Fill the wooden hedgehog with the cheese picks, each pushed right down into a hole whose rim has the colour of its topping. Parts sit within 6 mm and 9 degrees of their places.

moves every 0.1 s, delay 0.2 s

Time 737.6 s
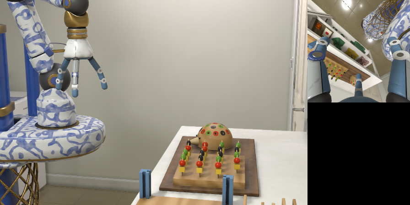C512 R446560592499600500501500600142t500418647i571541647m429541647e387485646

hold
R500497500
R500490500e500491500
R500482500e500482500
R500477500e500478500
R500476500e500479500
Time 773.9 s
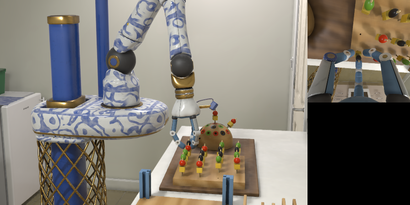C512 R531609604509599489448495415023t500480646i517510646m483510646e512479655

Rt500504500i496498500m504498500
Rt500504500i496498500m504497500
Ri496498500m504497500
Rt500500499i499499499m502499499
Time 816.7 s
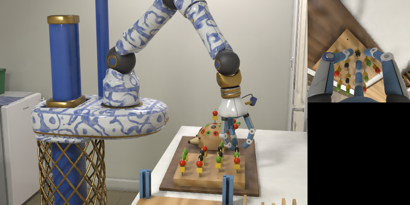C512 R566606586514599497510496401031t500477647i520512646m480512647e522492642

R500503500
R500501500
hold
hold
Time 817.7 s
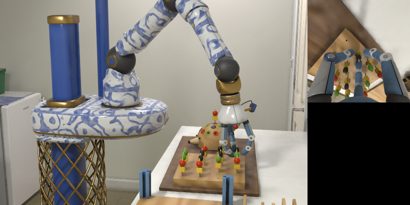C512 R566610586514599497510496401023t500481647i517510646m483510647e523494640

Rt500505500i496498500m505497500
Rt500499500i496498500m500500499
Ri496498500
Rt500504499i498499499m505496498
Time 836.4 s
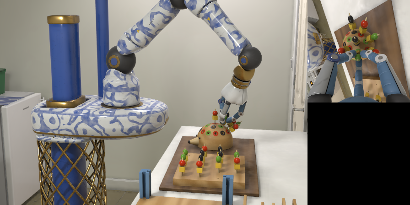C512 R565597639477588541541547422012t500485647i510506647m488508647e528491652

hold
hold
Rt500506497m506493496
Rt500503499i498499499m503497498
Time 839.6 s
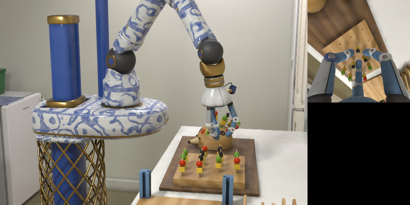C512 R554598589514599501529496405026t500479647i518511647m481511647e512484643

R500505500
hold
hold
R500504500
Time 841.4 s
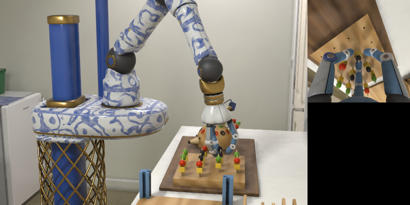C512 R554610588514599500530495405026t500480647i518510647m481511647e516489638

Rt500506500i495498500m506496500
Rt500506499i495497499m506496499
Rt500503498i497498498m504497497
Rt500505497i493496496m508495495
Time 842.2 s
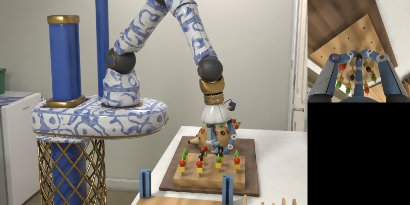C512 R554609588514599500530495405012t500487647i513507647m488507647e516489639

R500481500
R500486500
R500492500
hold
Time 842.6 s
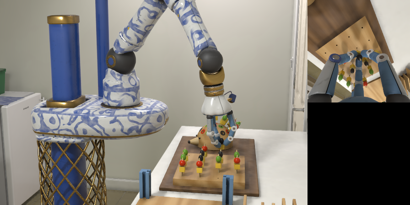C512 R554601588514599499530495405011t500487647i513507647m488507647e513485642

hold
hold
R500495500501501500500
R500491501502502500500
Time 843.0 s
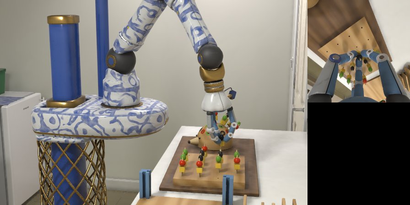C512 R554600588514599500530495405011t500487647i513507647m488507647e513485642

R502489504503503500500
R504490507505503501500
R508491513509505502500
R511492518513507503500
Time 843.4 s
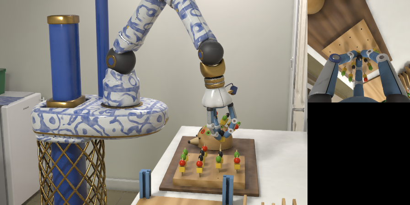C512 R554596589514599503526499404011t500487647i513507647m488507647e512484643

R512494520514509504500
R512496520515509506500
R512499520515509507500
R512500519515508508500
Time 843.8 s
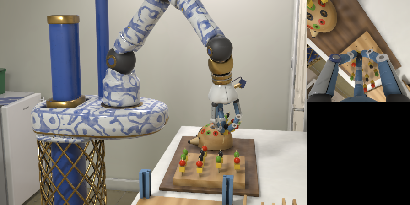C512 R559593598509597522513521403011t500487647i513507647m488507647e516487642

R511500519514508508500
R511501520514508509500
R511502520514507510500
R510504521513506511500
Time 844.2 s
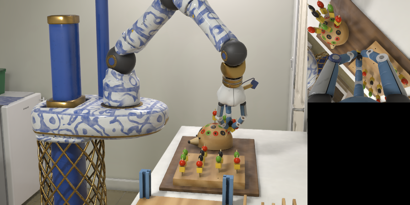C512 R564593608501591542497542409011t500487647i513507647m488507647e522494639

R509505522513506511500
R508505522512505511500
R505507519510503510500
R502508517508502508500
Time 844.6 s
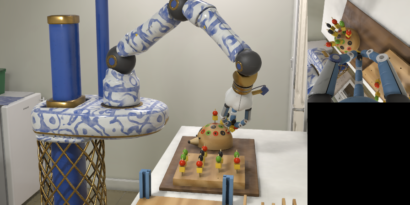C512 R568595618491580559481557420011t500487647i513507647m488508647e529503636

R499508513505501505500
R498507509
R498505506
R498503503500500500500
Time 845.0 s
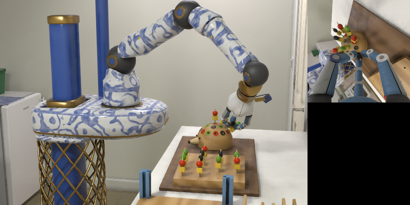C512 R568598623486575565475561425011t500487647i513507647m488508647e532508636

hold
hold
hold
R499500501
R498501502498499500500
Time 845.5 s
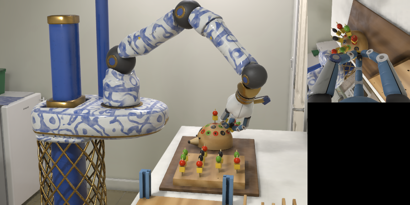C512 R568599625486574565475561425011t500487647i513507647m488508647e532507636

R498502503
R498503504499499501500
R498503504
R498503504
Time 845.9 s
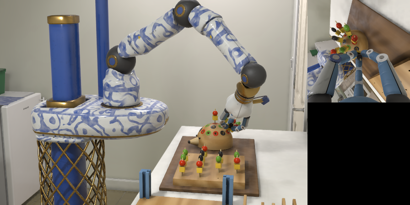C512 R567600626484576564476559423011t500487647i513507647m488508647e532506637

R498503504
R498503504
R498503504
R498503504
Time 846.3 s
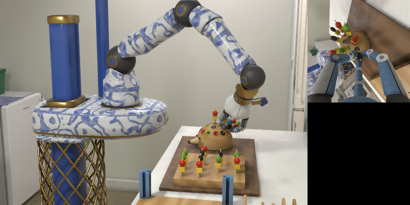C512 R566601627484576563476559423011t500487647i513507647m488507647e532506638

R498504504
R498504504
R498503503
R498503503
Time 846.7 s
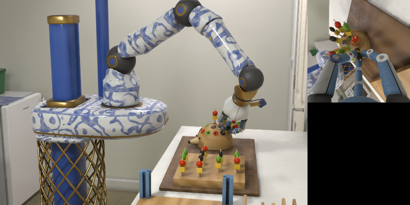C512 R566603629484576564476559423011t500487647i513507647m488507647e532506638

R499503503
R499502503
R499502503i492498496m506495496
R500500500
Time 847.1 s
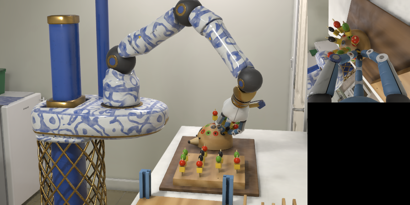C512 R565604630484576563476559423011t500487647i513507647m488507647e532506639

hold
hold
hold
hold
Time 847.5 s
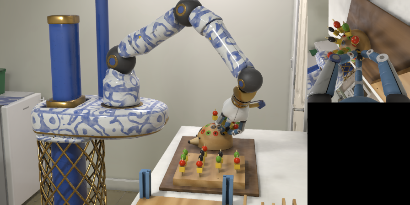C512 R565604630484576563476559423011t500488647i512508646m487507647e532506639

Ri494496497m507495497
hold
hold
hold
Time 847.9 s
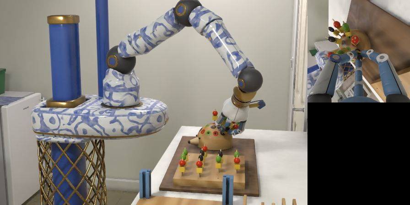C512 R565604630484576563476559423011t500488647i512507646m487507647e532506639

hold
hold
hold
hold
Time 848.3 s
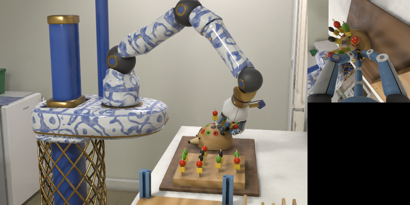C512 R565604630484576563476559423011t500488647i512507646m487507647e532506639

hold
hold
hold
Rt500502499i497498499m504498499
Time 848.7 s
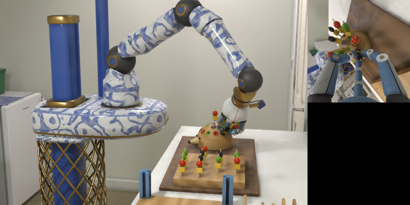C512 R565604630484576563476559423011t500488647i512507646m487507647e532506639

Rt500499500i499500500m501500500
Ri501500500m499500500
R500500501t500499500i501501500m498501500
Rt500498500i502501500m498501500
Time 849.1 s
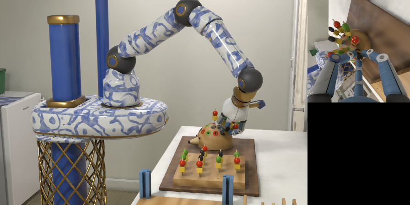C512 R565604630484576563476559423013t500486647i513507647m487508647e532506639

Rt500497500i503502500m497501500
Rt500493500i506504500m495502500
Ri507504500m496502499
Ri504503500
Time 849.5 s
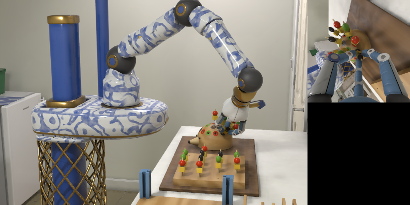C512 R565604630484576563476559423018t500484647i515509646m485509647e533506639

Ri500500501
R500497498i498499500
R502494494
R503490490499500499500
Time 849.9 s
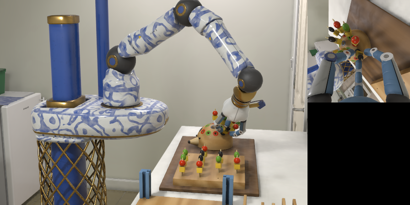C512 R565604630484576563476559423028t500479647i520512647m481510646e533506639

R503488488497500498500
R500486484495500495500
R494487480492500492500
R488489477489501491500
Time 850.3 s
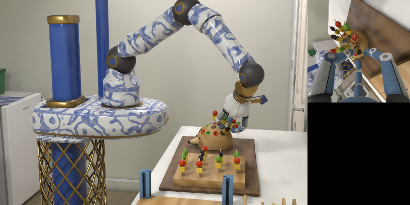C512 R566598624487579560478557421027t500479647i519511647m481511646e530503638

R484490475486500491500
R483492476485499491500
R482494477485498491500
R481496478485498492500
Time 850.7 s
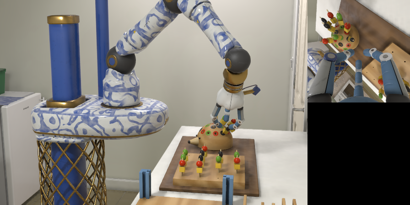C512 R561595614497589546484545412027t500479647i519511647m481511646e524495640

R481497479484498493500
R482498479484497493500
R480499478484497494500
R479501477484497495500
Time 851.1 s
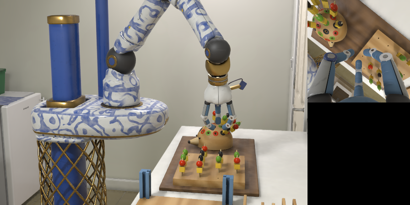C512 R553594604508597525491525404027t500479647i519511647m481511646e515485645

R479504478484497497500
R483507482487498499500
R489510488491499500500
R494510493495499500500
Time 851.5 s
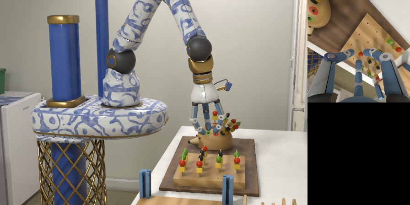C512 R544595593513599500497501400027t500479647i519511647m481511646e508479648

R497509497497499500500
R499507499
R500505500
hold
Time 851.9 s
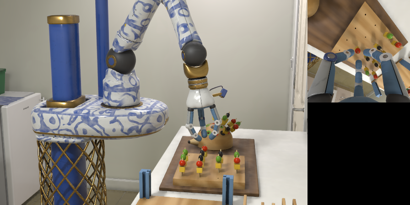C512 R542599591513599495498495400027t500479647i519511647m481511646e508480647

hold
R501500500
hold
R500500500
R499502500t500498500i502501500m499501500
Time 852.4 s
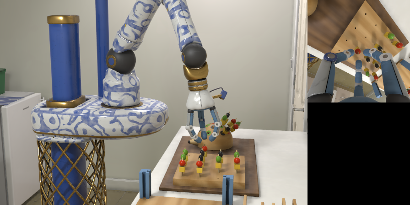C512 R542600591513599495498495400027t500479647i519511647m481511646e509480647

R499505500
R500510499
R500516499
R499518499m499500500
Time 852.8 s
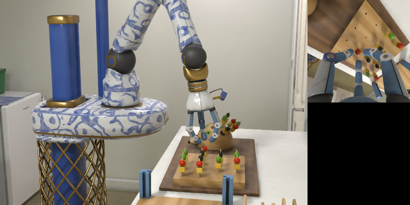C512 R542601591513599495498495400029t500477647i520511647m481511646e509481646

R499514499
R499509500
R500505500
R500503500
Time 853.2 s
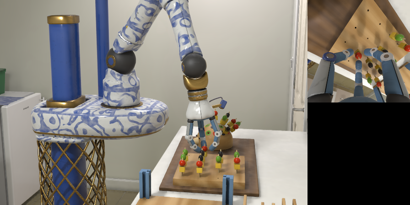C512 R542608590513599495498496400030t500477647i520512647m480511646e511484642

hold
hold
hold
Rt500506500i496497500m504498500
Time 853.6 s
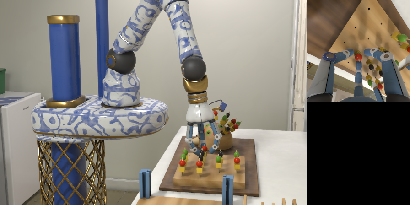C512 R541610590513599495498495400031t500477647i520512647m480511646e511484642

hold
Rt500506500i496497500m504498500
Rt500506500i495498500m504498500
Rt500506500i495498500m504498500
Rt500506500i495498500m504498500
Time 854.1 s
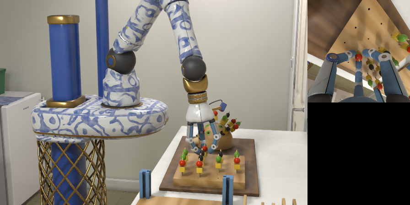C512 R541610590513599495498495400020t500483647i517509647m483509647e511484642

Rt500502499i499499499m502499499
Rt500504498i495496497m506496497
Rt500506496i493495495m508495495
Ri493496496m507495496
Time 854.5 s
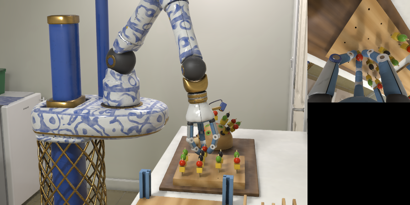C512 R541610590513599495498495400016t500486647i514508647m485509647e511484642

R500497500
R500492500
R500487500t500505498
R500481500
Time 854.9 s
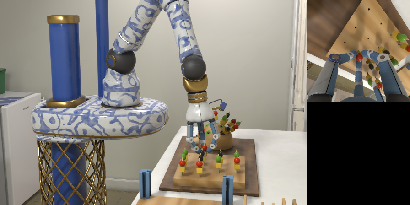C512 R541608590513599495498495400014t500487646i513508646m485509646e511484642

R500481500
R500486500
R500492499i495497498
hold
